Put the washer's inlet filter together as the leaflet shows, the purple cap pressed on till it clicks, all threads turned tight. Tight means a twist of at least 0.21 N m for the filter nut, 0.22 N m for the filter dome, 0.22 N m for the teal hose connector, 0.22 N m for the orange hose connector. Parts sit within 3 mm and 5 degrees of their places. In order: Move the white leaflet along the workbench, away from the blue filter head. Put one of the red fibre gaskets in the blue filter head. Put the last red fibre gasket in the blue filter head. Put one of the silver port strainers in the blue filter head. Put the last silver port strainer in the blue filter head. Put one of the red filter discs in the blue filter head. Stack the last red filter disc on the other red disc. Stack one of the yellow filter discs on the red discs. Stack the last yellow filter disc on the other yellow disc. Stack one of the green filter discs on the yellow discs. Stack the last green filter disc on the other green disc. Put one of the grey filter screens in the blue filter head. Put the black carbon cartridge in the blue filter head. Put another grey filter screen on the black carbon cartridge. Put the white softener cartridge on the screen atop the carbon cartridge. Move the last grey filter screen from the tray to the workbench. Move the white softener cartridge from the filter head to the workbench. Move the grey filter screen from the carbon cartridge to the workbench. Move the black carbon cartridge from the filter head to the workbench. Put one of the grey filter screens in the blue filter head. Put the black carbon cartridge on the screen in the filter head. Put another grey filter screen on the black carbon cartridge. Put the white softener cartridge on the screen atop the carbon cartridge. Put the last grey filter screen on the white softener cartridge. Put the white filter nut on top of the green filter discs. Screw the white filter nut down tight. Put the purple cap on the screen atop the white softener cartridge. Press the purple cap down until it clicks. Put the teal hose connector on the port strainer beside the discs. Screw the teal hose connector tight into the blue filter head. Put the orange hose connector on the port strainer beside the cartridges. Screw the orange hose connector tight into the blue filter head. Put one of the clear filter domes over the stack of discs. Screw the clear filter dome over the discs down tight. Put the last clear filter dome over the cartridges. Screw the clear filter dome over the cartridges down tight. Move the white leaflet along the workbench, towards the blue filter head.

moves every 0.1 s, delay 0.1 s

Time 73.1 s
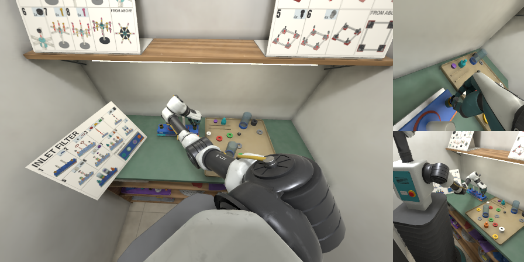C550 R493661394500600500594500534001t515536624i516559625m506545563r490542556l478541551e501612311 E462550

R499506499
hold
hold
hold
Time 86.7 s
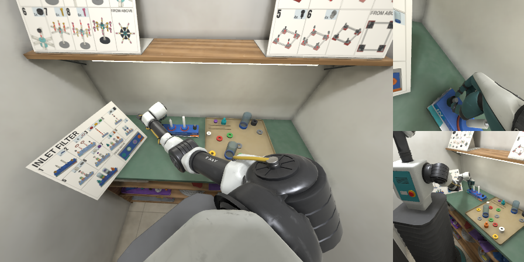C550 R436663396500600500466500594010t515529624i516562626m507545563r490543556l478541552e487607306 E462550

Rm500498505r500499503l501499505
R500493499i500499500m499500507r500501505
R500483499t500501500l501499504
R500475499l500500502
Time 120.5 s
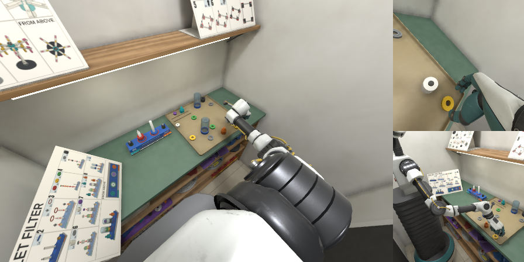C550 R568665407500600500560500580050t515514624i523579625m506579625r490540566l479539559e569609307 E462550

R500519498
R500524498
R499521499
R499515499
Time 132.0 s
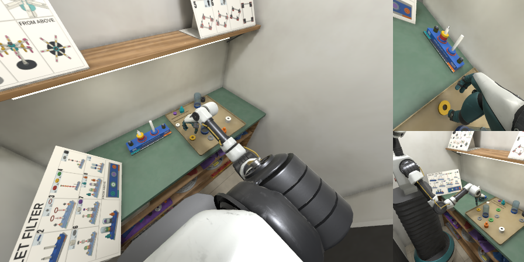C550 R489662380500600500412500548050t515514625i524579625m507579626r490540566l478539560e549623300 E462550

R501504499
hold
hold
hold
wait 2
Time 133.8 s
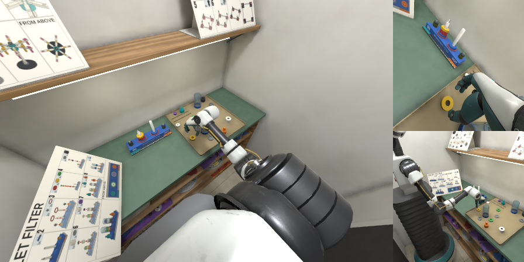C550 R490665380500600500413500549050t515514625i524579625m507579626r490540566l478539560e549624300 E462550

R500524499
R499521499
R499517499
R499512499
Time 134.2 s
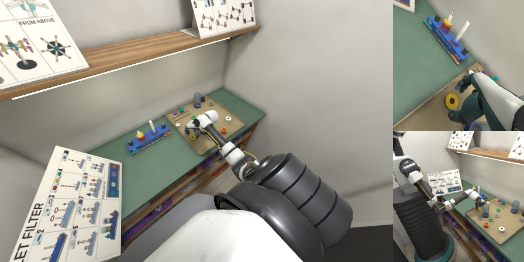C550 R490673380500600500413500549050t515514625i524579625m507579626r490540566l478539560e547625299 E462550

R500506498
R500502499
hold
hold
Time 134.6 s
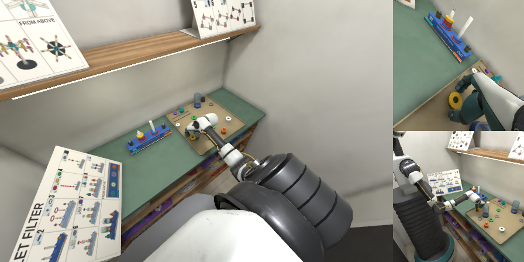C550 R490677380500600500413500549050t515514625i524579625m507579626r490540566l478539560e545626298 E462550

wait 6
Rt500505500i500495500m500494500
hold
Rt499505500i500495500m500494500
Rt499505500i500495500m500494500
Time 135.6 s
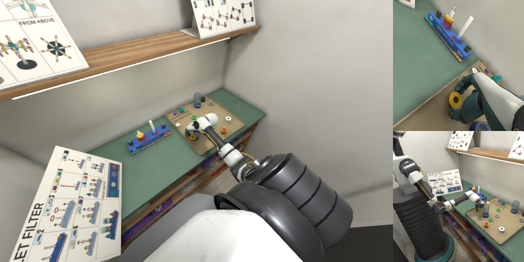C550 R490677380500600500413500549040t515518625i524574625m507573626r490540566l478539560e545626298 E462550

Rt500505500i500495500m500494500
Rt500506500i500495500m500494500
Rt500502499i500499500m500498499
Rt500507498i499498499m500497498l501500499
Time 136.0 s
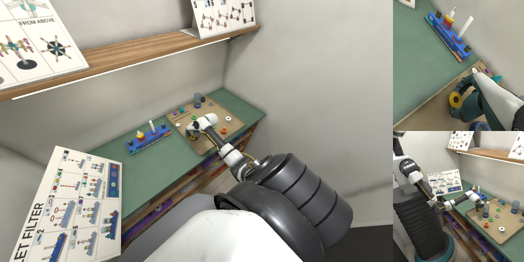C550 R490677380500600500413500549035t515520625i524570626m507570626r490540566l478539560e545626298 E462550

R499495499t501509498r500500497l501500497
R499487499500499500500m500496499
R493478498500498500500t500507499i500497500r500500497l501500497
R482473497500496500500t500505499i500497500m500496499r500501497
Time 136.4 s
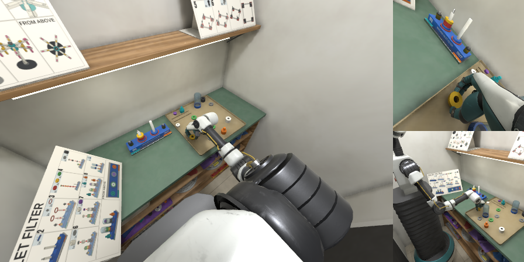C550 R490675380500600500412500548034t515521624i523571625m507570626r490540563l479539557e546625298 E462550

R469471496500494500500r500501498l500501498
R459469495500494500500
R453468495500494499500t500506499r500501499
R451468494500495499500
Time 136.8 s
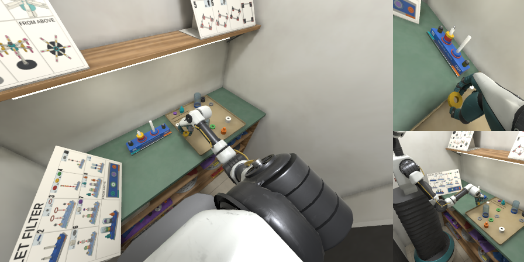C550 R477664379500600500409500542034t515521624i524570626m507570625r490540561l479540555e538625300 E462550

R450470494500495500500
R450471494500495500500
R451472494500495500500
R450472494500495500500
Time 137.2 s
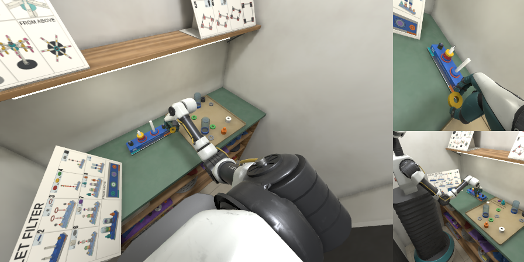C550 R456651376500600500406500535034t515521624i524570626m507570625r490541560l479540555e514623302 E462550

R449473493500495500500
R448475493501495500500
R448476493501495500500
R447479493500495500500
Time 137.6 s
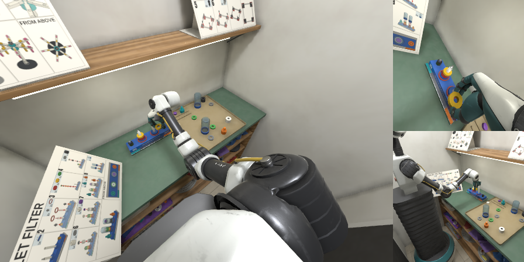C550 R436642374501600500404501528034t515521624i524570626m507570625r490541560l479540555e496615303 E462550

R446482493500495500500
R446488493501494500500
R452498494501493501500
R464511495500494501500t501507499
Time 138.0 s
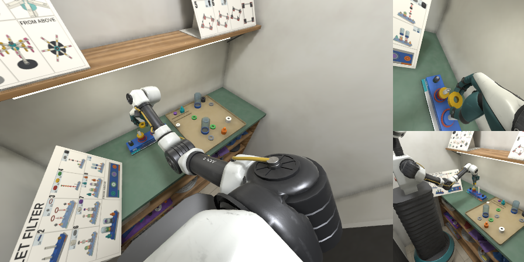C550 R415638372501600500402501520034t515521624i524570626m507570625r490541560l479540555e482603304 E462550

R478517496500495501500
R490512497r500501499l500501499
hold
Rt500506499
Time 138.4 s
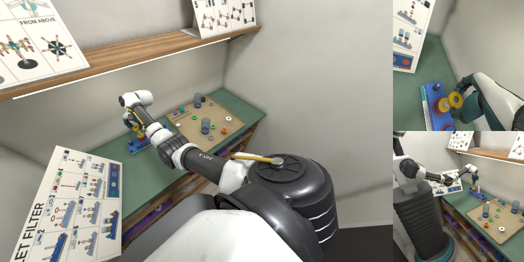C550 R409643371500600500401500516034t515521624i524570626m507570625r490542560l478541554e479599305 E462550

hold
Rr500500501
Rl500499501
hold
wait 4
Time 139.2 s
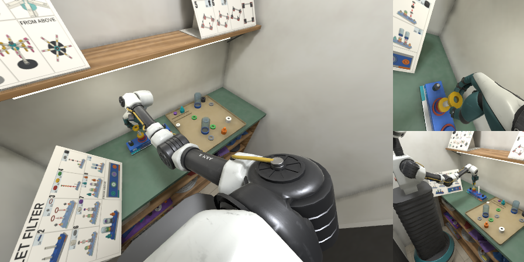C550 R409643371500600500401500516034t515521624i524570626m507570625r490542560l478540555e479600305 E462550

R501501498
R502503498
R501505498
R500506498
R500508498
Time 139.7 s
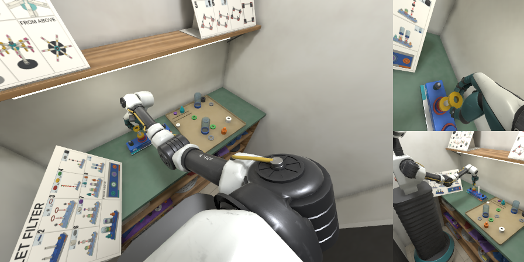C550 R410645371500600500401500516034t515521624i524570626m507570625r490542560l478540555e479600305 E462550

R500511498
R500514499
R500517499
R500516499
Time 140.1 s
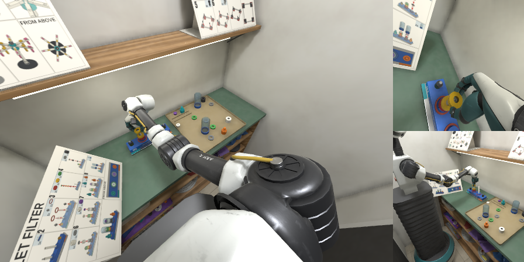C550 R410650371500600500401500516034t515521624i524570626m507570625r490542560l478540555e480601305 E462550

R500514498
R500511498
R500508498
hold
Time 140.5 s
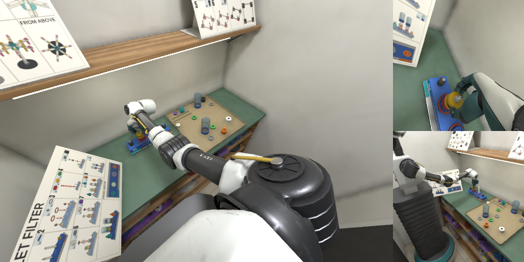C550 R410656371500600500401500516034t515521624i524570626m507570625r490542560l478540555e480601305 E462550

R500500498
hold
hold
Rt500503500i500499500m500498500
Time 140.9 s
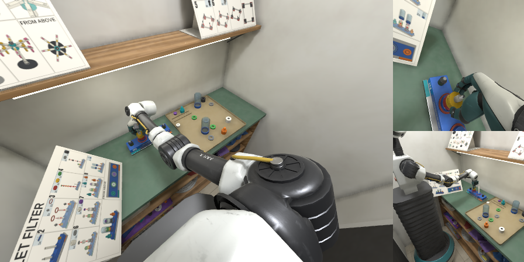C550 R410657371500600500401500516034t515521624i524570626m507570625r490542560l478540555e480601305 E462550

Rt501500500i500499500m500499500
Rt500498500i500502500m500502500
Rt500496500i500504500m500504500
Rt500493500i500509500m500509500r500499501l500500501
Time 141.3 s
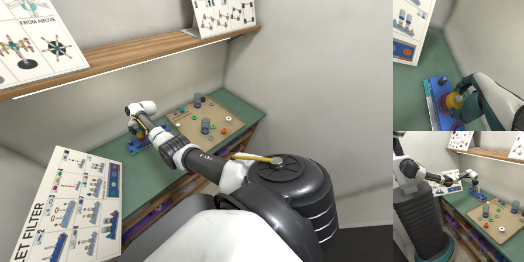C550 R410657371500600500401500516038t515519624i524572626m507571626r490542560l478540555e480601305 E462550

Rt500496500i500507500r500500502l501499502
Rr500500502l501499503
Rr500500502
R500489499r500500502l500500502
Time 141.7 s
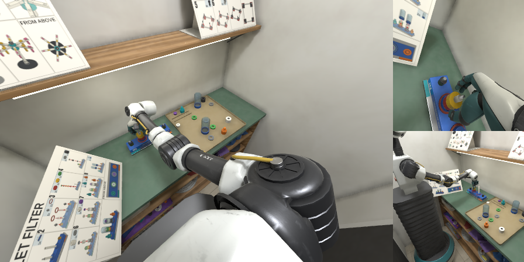C550 R410657371500600500401500516050t515514624i524579626m507579626r490541563l479539557e480601305 E462550

R500473499m500499500r499500502
R504459504500501500500l500500501
R511453513500503499500r500499501l500500501
R520458526500504499500r500499501
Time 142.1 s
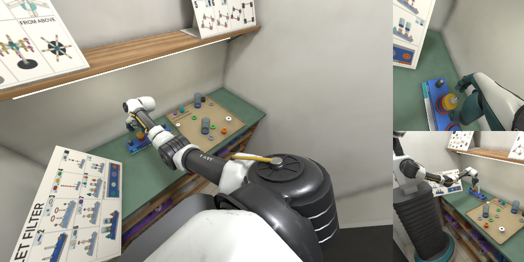C550 R411647372500600500401500517050t515514624i524579626m507579626r490541565l479539559e480600306 E462550

R529468536500505500500
R535480542500505500500
R539486544500504500500r500500501
R541488543500504500500
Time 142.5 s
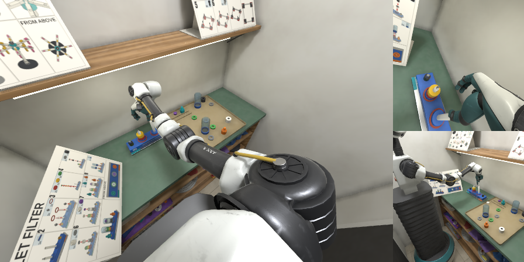C550 R422636387500600500403500523050t515514624i524579626m507579626r490540565l478539560e486593317 E462550

R544491541500504500500
R546493537500504500500
R548496534501504500500
R551498530501504500500
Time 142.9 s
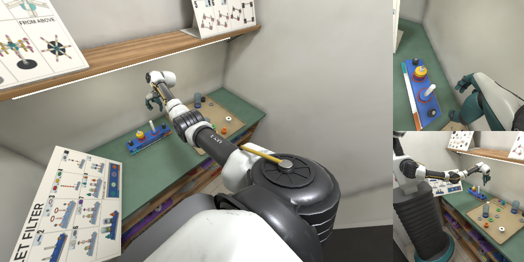C550 R439633403500600499404500528050t515514624i524579626m507579626r490540566l478539560e494585327 E462550

R555500526501504500500
R556501521500504500500
R558504515500503500500
R559506509500503500500
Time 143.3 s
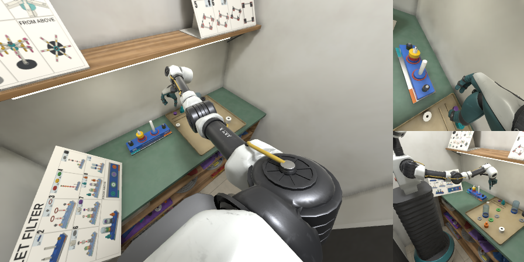C550 R460634414500600500406500533050t515514624i524579626m507579626r490540566l478539560e506584332 E462550

R559507504500504500500
R560509498500504500500
R559511494500504500500
R558514490500504500500
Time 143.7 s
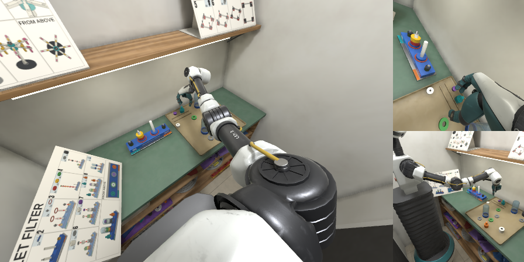C550 R484638416500600500407500538050t515514624i524579626m507579626r490540566l478539560e523594331 E462550

R558515487500504500500
R555518484500503500500
R554521481500503500500
R550526481500504500500
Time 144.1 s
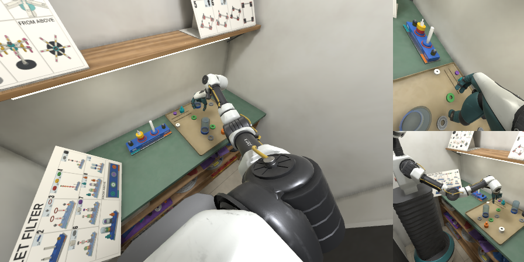C550 R503644413500600500409500542050t515514624i524579626m507579626r490540566l478539560e540601326 E462550

R547531481500504500500
R538536484500504500500
R526537488500504500500
R514530492
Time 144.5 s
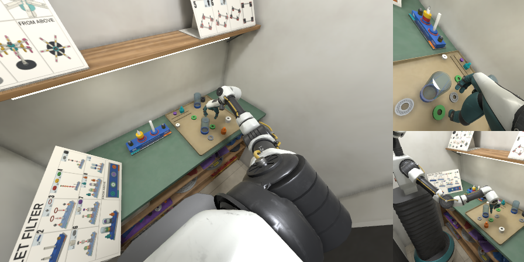C550 R522659406500600501412500547050t515514624i524579626m507579626r490540566l478539560e558605318 E462550

R505515496
hold
hold
R500498498
